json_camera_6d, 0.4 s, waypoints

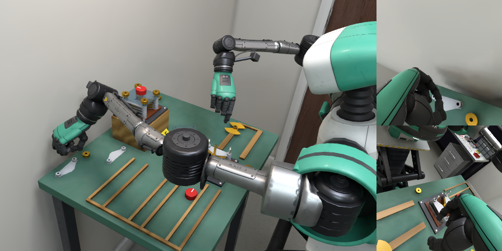R 119 -34 1103, -7 82 57, 5 57 -82, 21, tips 15 21 125, 15 71 125, 7 44 74, -10 40 66, -22 39 60. L -345 82 996, -8 82 57, 94 -14 33, 0, tips 17 -39 106, 19 -51 107, 7 -43 68, -10 -41 61, -21 -40 55. Base. Camera 709, 8 -82 -57
{"right": {"position": [0.119, -0.034, 1.103], "rotation": [0.996, 0.032, 0.078, 0.046, 0.572, -0.819], "gripper": 0.021, "thumb": [0.015, 0.021, 0.125], "index": [0.015, 0.071, 0.125], "middle": [0.007, 0.044, 0.074], "ring": [-0.010, 0.040, 0.066], "little": [-0.022, 0.039, 0.060]}, "left": {"position": [-0.345, 0.082, 0.996], "rotation": [-0.346, -0.555, 0.756, 0.935, -0.139, 0.326], "gripper": 0.000, "thumb": [0.017, -0.039, 0.106], "index": [0.019, -0.051, 0.107], "middle": [0.007, -0.043, 0.068], "ring": [-0.010, -0.041, 0.061], "little": [-0.021, -0.040, 0.055]}, "base": [0.000, 0.000, 0.000]}

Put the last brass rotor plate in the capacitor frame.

{"right": {"position": [0.145, -0.041, 1.147], "rotation": [0.852, -0.245, 0.462, 0.517, 0.527, -0.674], "gripper": 0.016, "thumb": [0.016, 0.026, 0.124], "index": [0.015, 0.067, 0.125], "middle": [0.007, 0.044, 0.073], "ring": [-0.010, 0.040, 0.066], "little": [-0.021, 0.039, 0.059]}, "left": {"position": [-0.344, 0.083, 0.996], "rotation": [-0.344, -0.556, 0.756, 0.936, -0.139, 0.324], "gripper": 0.000, "thumb": [0.018, -0.040, 0.105], "index": [0.019, -0.049, 0.106], "middle": [0.007, -0.043, 0.069], "ring": [-0.010, -0.041, 0.061], "little": [-0.021, -0.040, 0.055]}, "base": [0.000, 0.000, 0.000]}
